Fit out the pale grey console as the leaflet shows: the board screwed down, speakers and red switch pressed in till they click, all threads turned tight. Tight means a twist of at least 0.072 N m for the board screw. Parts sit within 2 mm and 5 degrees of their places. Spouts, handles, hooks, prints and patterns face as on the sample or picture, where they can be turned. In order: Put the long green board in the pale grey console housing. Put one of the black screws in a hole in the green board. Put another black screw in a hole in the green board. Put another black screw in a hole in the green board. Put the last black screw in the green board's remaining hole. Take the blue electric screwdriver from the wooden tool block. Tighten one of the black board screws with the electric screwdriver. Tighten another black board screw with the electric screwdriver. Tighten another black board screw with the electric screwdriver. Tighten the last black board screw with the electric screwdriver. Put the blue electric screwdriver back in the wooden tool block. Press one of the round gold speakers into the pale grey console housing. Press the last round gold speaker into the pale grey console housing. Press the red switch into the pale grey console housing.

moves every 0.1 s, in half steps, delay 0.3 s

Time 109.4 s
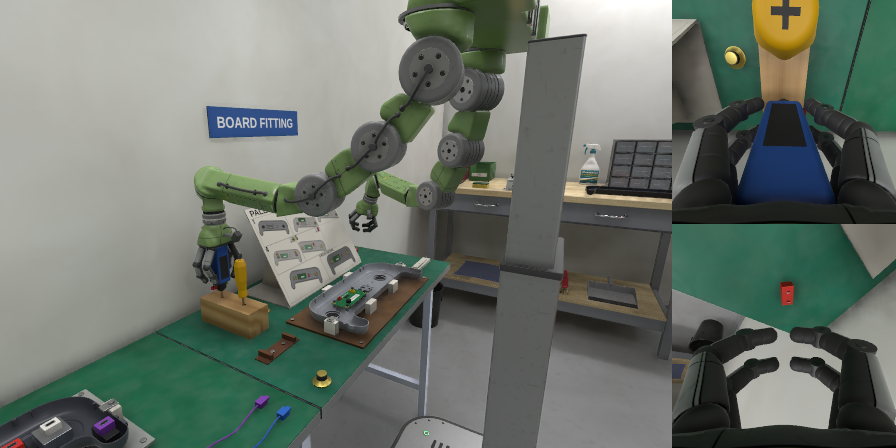C514 R524602634477591535403480487012t518486631i518514631m482514630r482486630e581550547 L420593483500600500447500415042t518529647i518471647m482471647r482534647e493532457

Lt500468485i500543477m500543477r500457480
Lt500465482i500547472m500547473r500459479
Li500546473r500460480
Lm500546474
Lt499472487i500540480m500539480r500468486
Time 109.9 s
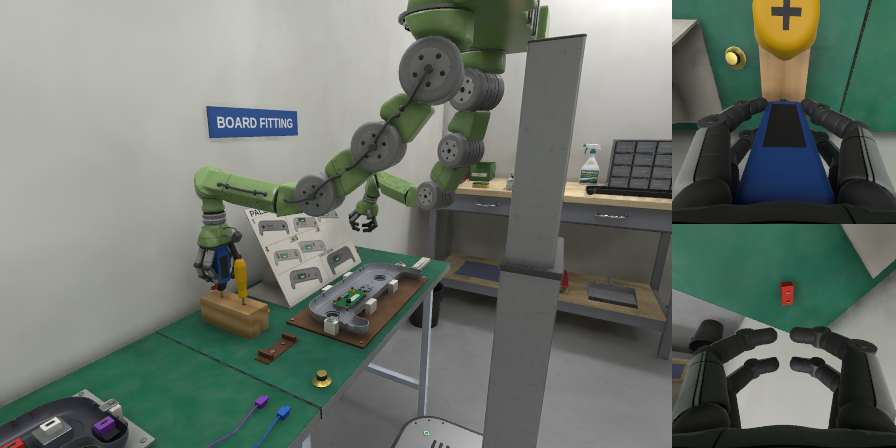C514 R524602634477591535403480487012t518486631i518514631m482514630r482486630e581550547 L420594483500600500447500415035t519525646i518474646m482474646r482526645e493532457

Lt499476491i500534485m500534485r500473491
Lr500473490
Lt500476490
Rt500498502i500502502m500503503r500497503
Rt500485511i500515511m500515512r500485512
Rt500466517i500537517m500536518r500463518
Rt500451513i500549513m500548513r500452513
Rt500461505i500543504m500543504r500457504
Rt500474498i500526498m500527498r500474498
hold
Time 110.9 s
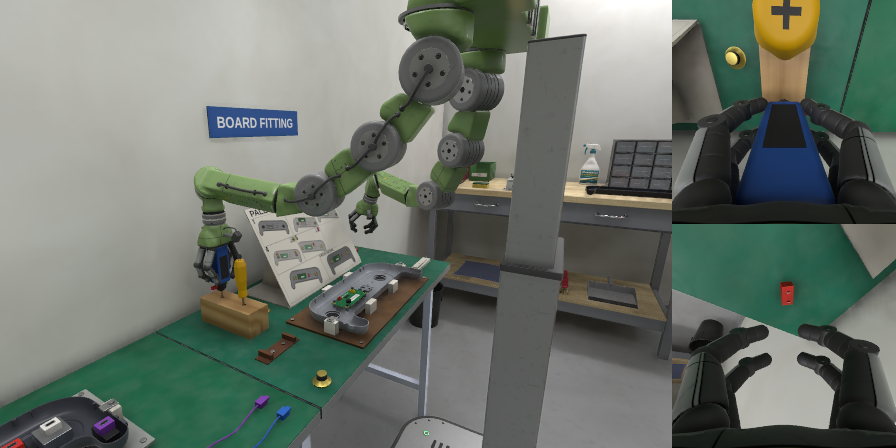C514 R524602634477591535403480487044t518470643i518530643m482530643r482470643e581550547 L420593484501600500447500415035t519525646i518474646m482474646r482526645e492532457

hold
hold
Rt500511500i500495500m500495500r500505500 L501492498
Rt500514500i500489500m500489500r500511500 L501484498
Ri500489500m500489500r500511500 L501470498t499474489i500537483m500536483r500471489
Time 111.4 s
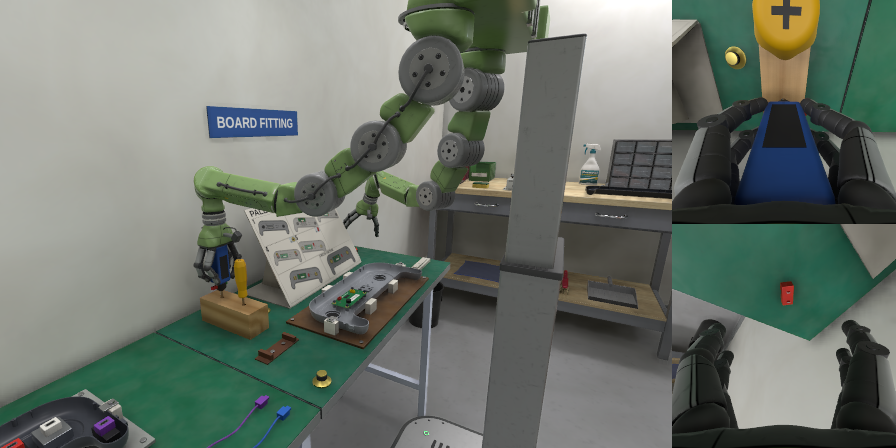C514 R524602634477591535403480487126t518426647i518573647m482574647r482427647e581550547 L420593484501600500447500415035t519525646i518474646m482474646r482526645e492532457

Rt500507499i500490499m500490499r500510499 L501456498t499471487i500541479m500540479r500466486
Rt500505500i500490499m500490499r500510499 L501440498t499468484i500545475m500544475r500462482
Rt500505500i500489499m500490499r500511499 L503428499t500466483i500546473m500546473r500460481
Rt500505500i500488500m500489500r500512500 L505416502
Rt500506500i500487500m500488500r500513500 L514412508502502501500
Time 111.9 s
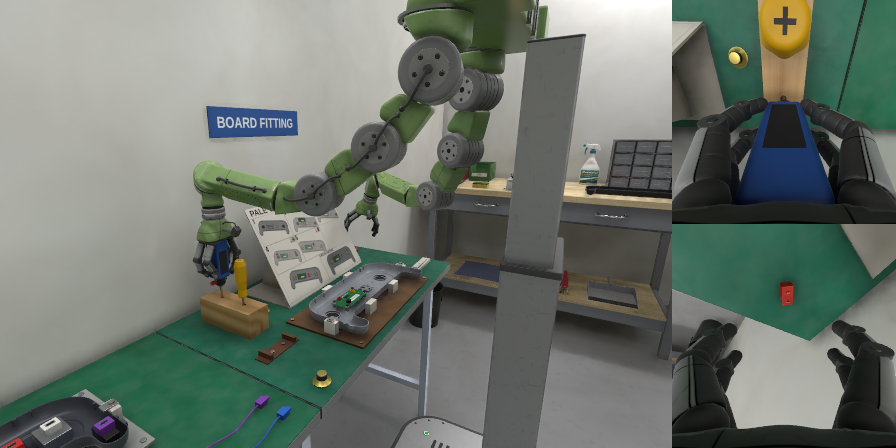C514 R524602634477591535403480487106t518440647i518562647m482562647r482438647e581550547 L420590483501600500447500415035t519525646i518474646m482474646r482526645e492532457

Rt500507500i500487500m500487500r500513500 L540418523503506503500
Rt500508500i500488500m500488500r500512500 L569434536504510506500
Rt500508500i500488500m500488500r500512500e497500503 L597458542504512506500e570510505
Rt500509500i500488500m500488500r500512500e497502503 L616478540503514503500e587504498
Rt500509500i500488500m500488500r500512500e497502503 L626496533502514501500e595502488
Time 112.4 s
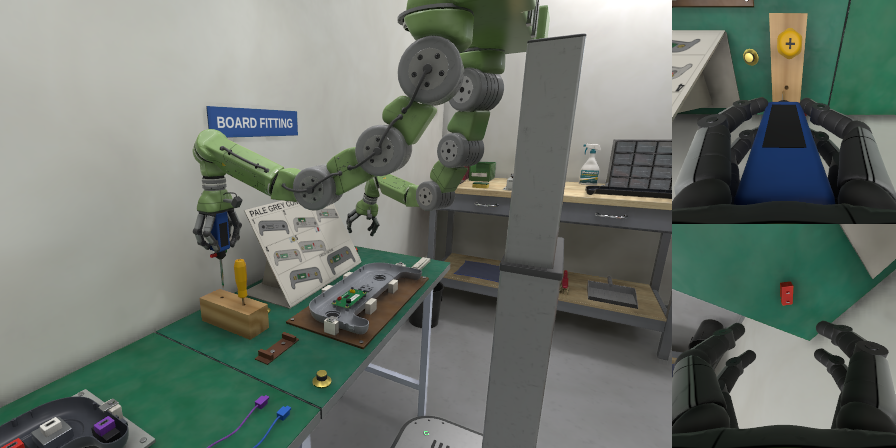C514 R524602634477591535403480487076t518450647i518542646m482543646r482458646e581550547 L423569485498600501446500416034t519524646i518475646m482475646r482526645e493529458

Rt500512500i500495500m500490500r500505500e497502503 L626506527500514500500e596500482
Rt500512500i500495500m500495500r500505500e496500505 L625514520499512497500e595494475
Rt500512500m500497500e495500502 L626518513497510497500e591492469
Rt500503499i500493498m500493498r500507498 L626522509498510495500e584504466
Rt500513496i500477492m500477492r500522492 L625528504498510495500e576508462
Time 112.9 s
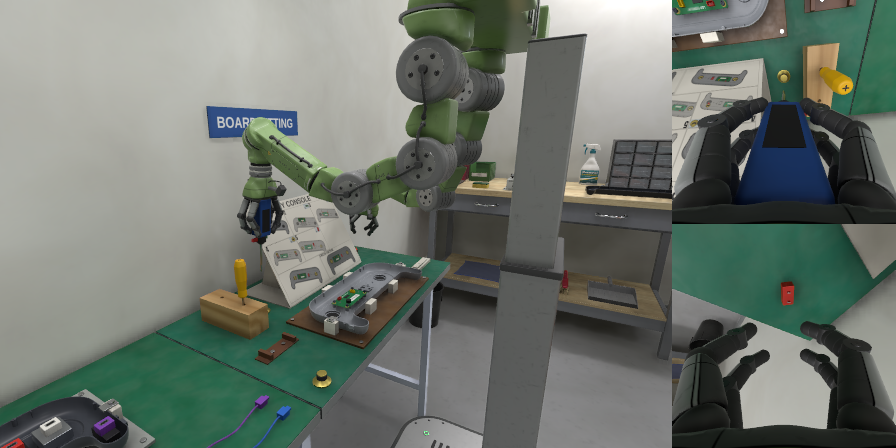C514 R524602634477591535403480487045t518465647i518526646m482526647r482475646e581551547 L451564495494600504436499423034t519524646i518475646m482475646r482526645e516531456

Rt500501500i500499500m500499500r500501500e499496502 L621534500496508494500e570508457
Rt500511498i500490497m500490497r500510497 L612540496497506492500e558510458
Rt500497502i500512504m500512504r500489504 L590544495497504492500
Ri500509503 L566544495498504495500
Rr500490503 L540538494
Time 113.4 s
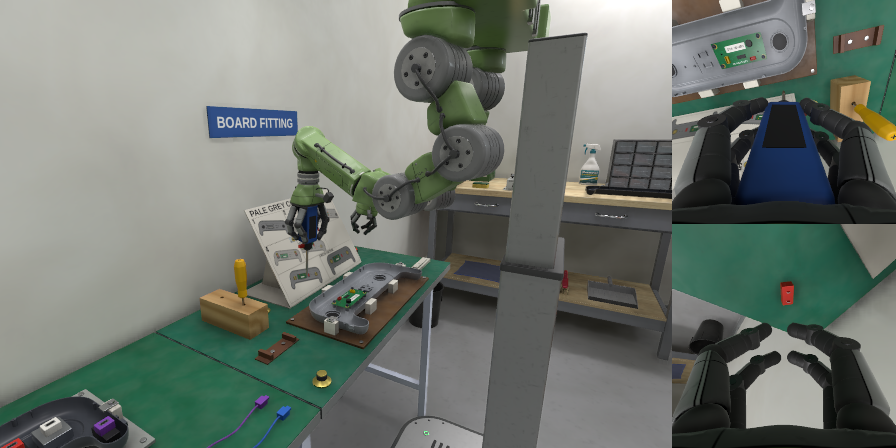C514 R524602634477591535403480487015t518480645i518511643m482511643r482489643e581550548 L483570498496600502430498429034t519524646i518475646m482475646r482526645e538532446

L518528495
L506514496499500497500t499467483i501546473m501546473r501461481
L503502499
L503498499i501546473m501546474r501461482
hold
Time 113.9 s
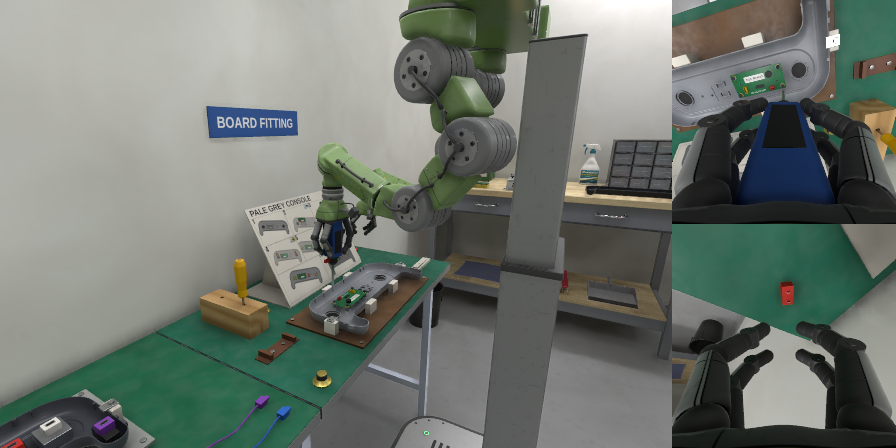C514 R524602634477591535403480487029t518477646i518522647m482522647r482478646e581551548 L497581497499600500428499430034t519524646i518475646m482475646r482526645e546537439

hold
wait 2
R501496498
Li501546473m501546473r501461482
hold
Li501546473m501546473r501461482
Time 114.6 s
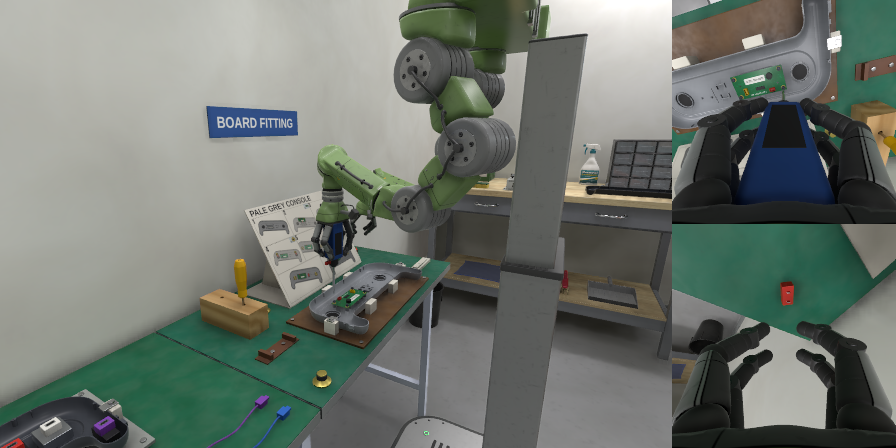C514 R524602634477591535403480487029t518477647i518522647m482522647r482478647e581551548 L498582497500600500428500431034t519524646i518475646m482475646r482526645e546537439

Li501546473m501546473r501461482
Li501546473m501546473r501461482
Li501546473m501546473r501461482
Li501546473m501546473r501461482
Li501546473m501546473r501461482
Li501546473m501546473r501461482
Li501546473m501546473r501461482
Li501546473m501546473r501461482
L501500498i501546473m501546473r502461482
L501504498i501546473m501546473r502461482
L503508499i501546473m501546473r502461482
L503512497i501546472m501546473r502461482
L502516496i501546472m501546473r502461482
L502520496i501546473m501546473r502461482
L501520498i501546473m501546473r502461482
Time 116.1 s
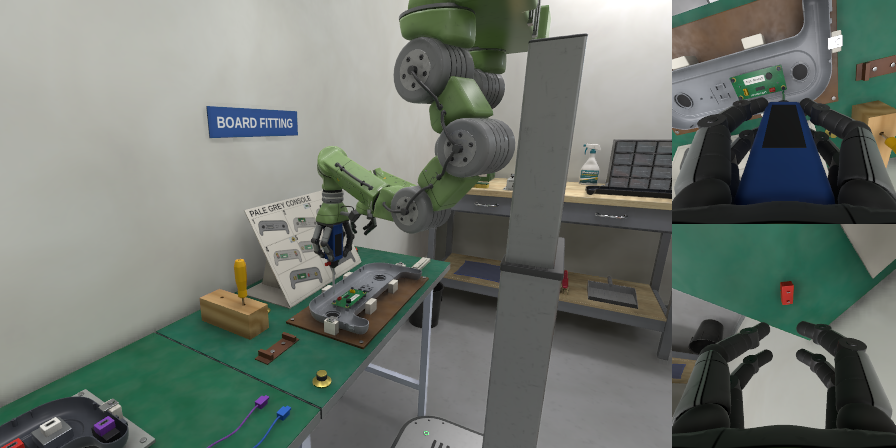C514 R524602634477591535403480487029t518477647i518522647m482522647r482478647e581551548 L498583497500600500428500431034t519524646i518475646m482475646r482526645e546538439

L501518498i502546473m502546473r502461482
L501514498i502546473m502546473r502461483
L502510496i502546473m502546473r502461483
L502514496i502546473m502546474r502461483
Li502546473m502546474r502461483
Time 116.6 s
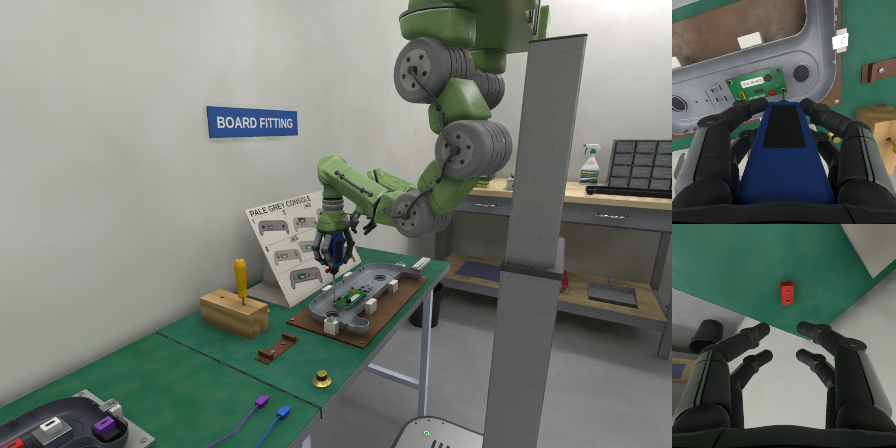C514 R524602634477591535403480487029t518477647i518522647m482522647r482478647e581551548 L498588497500600500428500431034t519524646i518475646m482475646r482526645e546540439

L502514496i502546473m502546474r502461483
Li502546473m502546474r502461483
Li502546473m502546474r502461483
L502516496i502546473m502546474r502461483
Li502546473m502546474r502461483
